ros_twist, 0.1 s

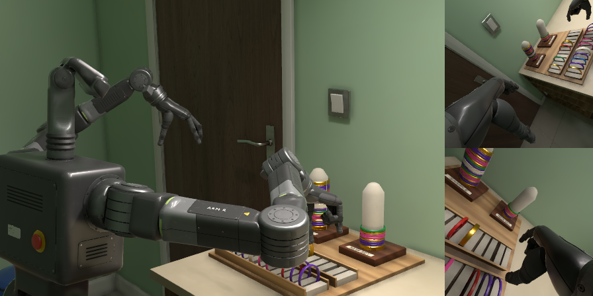R 503 -406 137, 3 -16 -99, 95 -31 7, 51, tips 15 2 125, 15 92 126, 7 44 74, -10 40 66, -21 39 59. L 565 154 294, 0 0 -100, -73 68 0, 96, tips 15 12 123, 21 -106 124, 4 -106 125, -13 -107 122, -28 -104 102. Base. Camera -743 -1186 691, 73 65 -22, 66 -75 -3

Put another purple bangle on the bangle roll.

right_twist: {linear: {x: -0.122, y: 0.060, z: -0.018}, angular: {x: -0.64, y: 0.28, z: 0.14}}
right_gripper: {position: 0.052}
right_thumb: {thumb_x: 0.000, thumb_y: 0.000, thumb_z: 0.000}
right_index: {index_x: 0.000, index_y: 0.000, index_z: 0.000}
right_middle: {middle_x: 0.000, middle_y: 0.000, middle_z: 0.000}
right_ring: {ring_x: 0.000, ring_y: 0.000, ring_z: 0.000}
right_little: {little_x: 0.000, little_y: 0.000, little_z: 0.000}
left_twist: {linear: {x: 0.000, y: 0.000, z: 0.000}, angular: {x: 0.00, y: 0.00, z: 0.00}}
left_gripper: {position: 0.096}
left_thumb: {thumb_x: 0.000, thumb_y: 0.000, thumb_z: 0.000}
left_index: {index_x: 0.000, index_y: 0.000, index_z: 0.000}
left_middle: {middle_x: 0.000, middle_y: 0.000, middle_z: 0.000}
left_ring: {ring_x: 0.000, ring_y: 0.000, ring_z: 0.000}
left_little: {little_x: 0.000, little_y: 0.000, little_z: 0.000}
cmd_vel: {linear: {x: 0.000, y: 0.000}, angular: {z: 0.00}}
